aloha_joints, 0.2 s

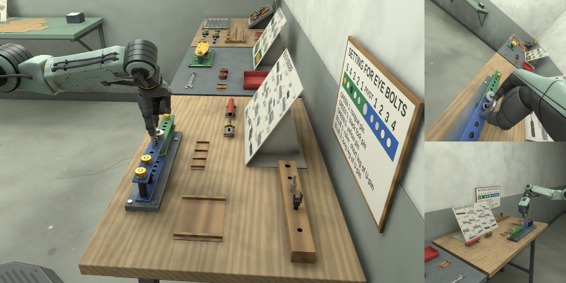R joints 57 49 52 37 -103 -86, 529 -477 161, -2 0 -100, 80 60 -2, 17, tips 20 31 149, 20 79 150, 8 54 76, -13 51 68. Torso joints 740. Base. Camera -20 -1200 626, 64 58 -50, 66 -75 -1
[0.994, 0.863, 0.916, 0.641, -1.790, -1.498, 0.15, 0.020, 0.031, 0.149, 0.020, 0.079, 0.150, 0.008, 0.054, 0.076, -0.013, 0.051, 0.068, 0.740, 0.000, 0.000, 0.000]

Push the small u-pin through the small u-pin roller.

[0.994, 0.861, 0.916, 0.640, -1.786, -1.501, 0.02, 0.021, 0.045, 0.146, 0.022, 0.066, 0.146, 0.008, 0.053, 0.076, -0.013, 0.051, 0.068, 0.740, 0.000, 0.000, 0.000]
